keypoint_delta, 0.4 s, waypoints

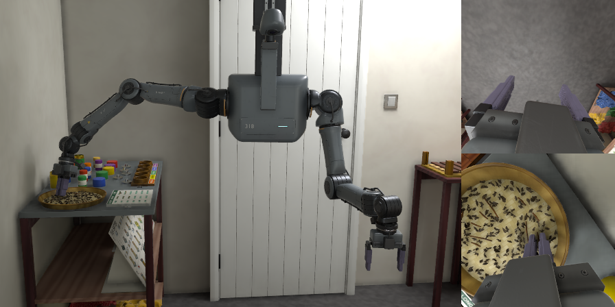R -723 567 2006, -13 94 -32, -93 0 37, 9. L 515 677 1516, 0 100 0, -100 0 4, 94. Base. Camera 1439, 0 19 98, 100 -1 0

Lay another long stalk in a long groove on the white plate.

R502493500493500504509500498 L500500500 B500500500
